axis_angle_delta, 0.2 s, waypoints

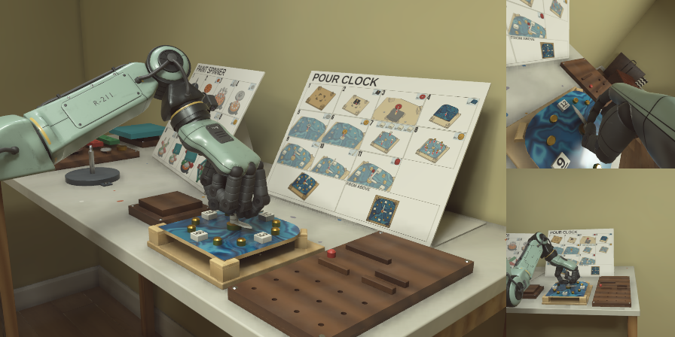R 614 105 875, 0 0 -100, 60 -80 0, 0, tips 23 45 127, 27 65 131, 8 54 76, -13 52 68. Camera 397 -686 1164, 29 93 -24, 95 -30 0

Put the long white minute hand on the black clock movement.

position: 0.0 0.1 -0.4; rotation: -0.02 0.08 1.00 1.3; thumb: 0.0 0.7 -0.2; index: 0.0 -0.8 -0.5; middle: 0.0 0.0 0.0; ring: 0.0 0.0 0.0
